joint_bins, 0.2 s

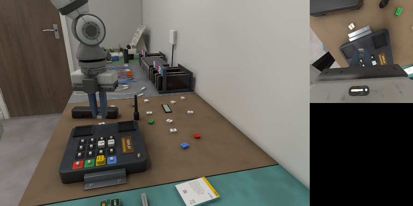R joints -2 20 132 1 28 -59, 443 14 90, 1 1 -100, 87 -50 0, 15. Torso joints 488. Base. Camera 370 -506 339, 39 83 -40, 90 -43 0

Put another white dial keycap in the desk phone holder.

147 130 133 129 121 80 25 128 128 128 128
